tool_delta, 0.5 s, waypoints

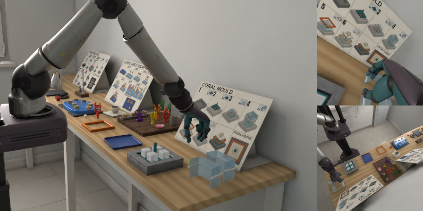R 146 446 1245, -1 100 -1, 88 1 47, 33, tips 15 23 125, 24 70 126, 6 70 125, -10 39 64, -21 39 58. Base. Camera 573, 1 25 97, 100 -3 0

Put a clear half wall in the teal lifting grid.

R404581493499500503501t499500500i500500500m500500500r500501502l500500501 B500500500
